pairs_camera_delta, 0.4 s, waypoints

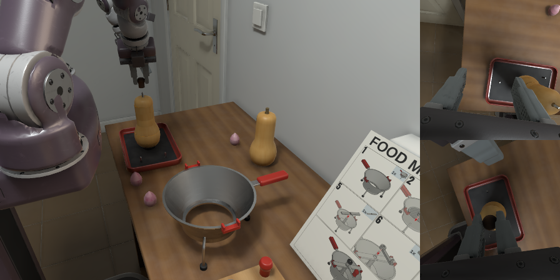R -201 -180 920, -7 59 80, 98 -12 18, 21. L -216 -241 1045, 32 74 58, 31 50 -81, 70. Base. Camera 574, 0 -85 -52

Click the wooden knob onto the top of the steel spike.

R: position x=+1 y=+15 z=+9 rotation rx=+0.1 ry=-0.1 rz=-0.1 grip=-21 | L: position x=+0 y=+0 z=+1 rotation rx=+0.0 ry=+0.0 rz=+0.1 | base forward=+0 left=+0 turn_left=+0.0
